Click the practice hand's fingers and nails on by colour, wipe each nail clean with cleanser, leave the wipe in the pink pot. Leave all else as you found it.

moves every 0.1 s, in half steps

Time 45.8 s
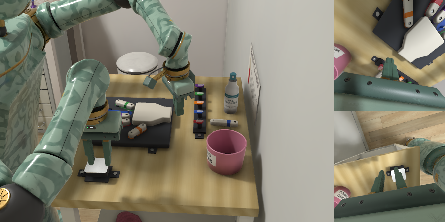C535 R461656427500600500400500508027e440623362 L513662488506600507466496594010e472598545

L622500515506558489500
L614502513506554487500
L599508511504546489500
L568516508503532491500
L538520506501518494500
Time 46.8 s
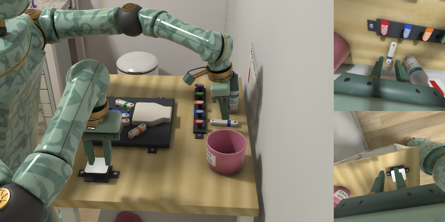C535 R461656427500600500400500508027e440623362 L543667493518598506514491599032e475613533

hold
L500500502
L501512504
L503526506
L503530506
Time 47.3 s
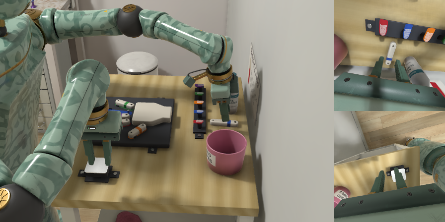C535 R461656427500600500400500508027e440623362 L543669493518598506514491599032e475614534

L501528504
L498524502
L498520500
hold
L500502500500500500478
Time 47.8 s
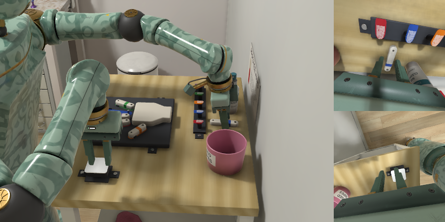C535 R462656427500600500400500508027e440623362 L543676494518598506514491599032e476618534

hold
hold
hold
L498494500
L498474502
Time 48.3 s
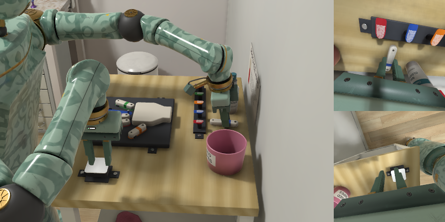C535 R462656427500600500400500508027e440623362 L543675494518598506514491599017e476617534

L494452503
L466442506500502500500e499452539
L433444512e494440572
L402466519e489446589
L382488520498502502500
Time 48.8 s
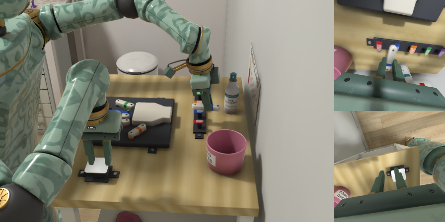C535 R461656427500600500400500508027e439623362 L527663496520598505515491599017e474605548

L374500522
L372500522499502504500
L372500522499504504500
L372500522
L374500522500502502500
